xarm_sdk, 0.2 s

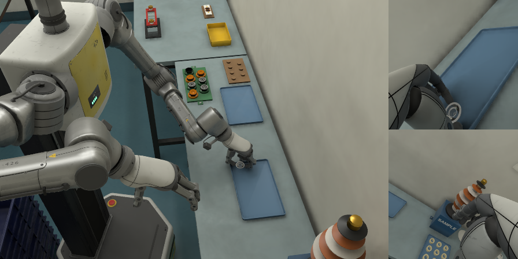R 419 -378 1241, 5 1 -100, 98 18 5, 104, tips 9 -10 133, 25 112 135, 7 113 135, -11 113 131. L 571 86 811, 5 -1 -100, -99 11 -5, 19, tips 16 -26 122, 17 -75 124, 7 -47 80, -11 -43 71. Base. Camera 577 -823 1920, -14 69 -71, 99 16 -3
right.set_servo_cartesian([418.7, -377.6, 1240.8, 177.0, 0.1, 100.4])
right.set_gripper_position(850)
right.move_thumb(8.8, -10.0, 133.1)
right.move_index(24.9, 112.3, 134.9)
right.move_middle(6.5, 112.7, 135.3)
right.move_ring(-11.4, 113.1, 131.3)
left.set_servo_cartesian([570.7, 85.7, 811.4, -177.0, 0.0, -96.3])
left.set_gripper_position(157)
left.move_thumb(15.6, -25.9, 122.1)
left.move_index(17.5, -75.4, 123.6)
left.move_middle(6.7, -47.1, 80.2)
left.move_ring(-10.8, -43.4, 71.2)
base.move(0.0, 0.0, 0.0)

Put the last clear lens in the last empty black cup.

right.set_servo_cartesian([418.9, -377.7, 1240.7, 177.0, 0.2, 100.4])
left.set_servo_cartesian([570.9, 85.5, 811.4, -176.9, 0.0, -96.3])
left.set_gripper_position(112)
left.move_thumb(16.6, -29.9, 122.1)
left.move_index(18.5, -70.4, 123.6)
left.move_middle(6.7, -47.1, 80.0)
left.move_ring(-10.8, -43.4, 71.3)
